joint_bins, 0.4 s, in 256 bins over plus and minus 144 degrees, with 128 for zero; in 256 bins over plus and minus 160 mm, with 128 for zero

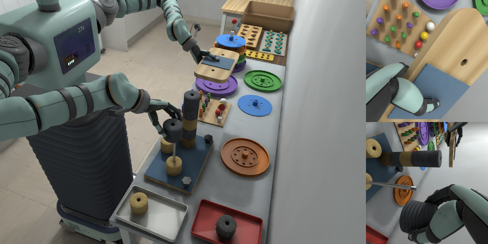R joints 81 75 -78 127 61 -48 15, 489 -157 285, 62 -17 -77, 26 97 -1, 48, tips 13 9 105, 18 70 106, 3 70 105. L joints 58 81 -61 128 51 -64 -90, 524 258 293, 99 -16 0, 1 0 100, 15, tips 13 -26 104, 18 -53 105, 4 -53 105. Torso joints 313. Base. Camera 672 -655 787, -21 71 -67, 95 32 4

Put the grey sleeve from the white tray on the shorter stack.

130 121 129 129 127 119 137 106 128 128 128 128 128 128 128 128 128 128 128 128 128 127 128 128 0 128 128 128 128 128 128 128 128 128 131 128 128 128
